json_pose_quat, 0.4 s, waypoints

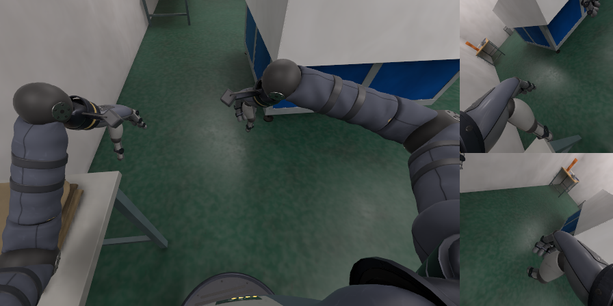R 538 -149 968, 0 0 -100, 98 18 0, 32, tips 15 23 124, 21 70 126, 4 71 125, -12 70 122, -27 72 109. L 536 171 969, 0 0 -100, -91 42 -1, 96, tips 16 12 123, 21 -104 125, 4 -106 125, -12 -107 122, -28 -104 102. Base. Head -12 52. Camera 122 -16 1375, 60 -13 -79, -21 -98 0
{"right": {"position": [0.538, -0.149, 0.968], "rotation": [0.001, 0.642, 0.767, 0.001], "gripper": 0.032, "thumb": [0.015, 0.023, 0.124], "index": [0.021, 0.070, 0.126], "middle": [0.004, 0.071, 0.125], "ring": [-0.012, 0.070, 0.122], "little": [-0.027, 0.072, 0.109]}, "left": {"position": [0.536, 0.171, 0.969], "rotation": [0.001, -0.537, 0.844, -0.003], "gripper": 0.096, "thumb": [0.016, 0.012, 0.123], "index": [0.021, -0.104, 0.125], "middle": [0.004, -0.106, 0.125], "ring": [-0.012, -0.107, 0.122], "little": [-0.028, -0.104, 0.102]}, "base": [0.000, 0.000, 0.000], "head": [-0.209, 0.907]}

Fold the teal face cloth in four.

{"right": {"position": [0.539, -0.148, 0.968], "rotation": [0.000, 0.642, 0.767, 0.000], "middle": [0.004, 0.070, 0.126], "ring": [-0.013, 0.070, 0.122]}, "left": {"position": [0.537, 0.172, 0.968], "rotation": [0.000, -0.540, 0.841, -0.003], "thumb": [0.016, 0.012, 0.124], "index": [0.021, -0.106, 0.125], "little": [-0.028, -0.104, 0.103]}, "base": [0.027, 0.002, 0.188], "head": [-0.207, 0.906]}
